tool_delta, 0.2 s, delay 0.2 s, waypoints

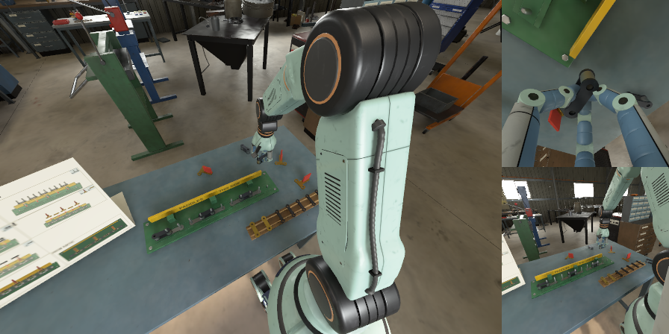R 48 554 489, -4 100 7, -55 -9 83, 0, tips 0 -13 144, 5 2 145, -6 2 145. Base. Head -28 52. Camera 643, 0 79 62, 100 0 0

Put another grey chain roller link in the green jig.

R532451490497500507506t500511494i481491486m519491486 B500500500 E502500
